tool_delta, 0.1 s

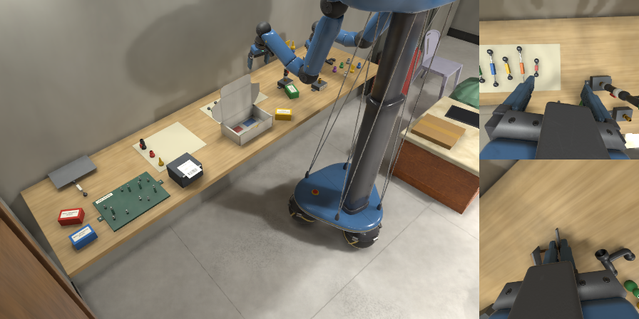R 408 1127 2078, -7 96 25, 96 0 29, 11. L 58 975 1740, -12 97 23, 88 0 48, 94. Base. Camera 2049, -3 70 71, 100 4 0

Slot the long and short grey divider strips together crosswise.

R500500500500500500490 B500500500
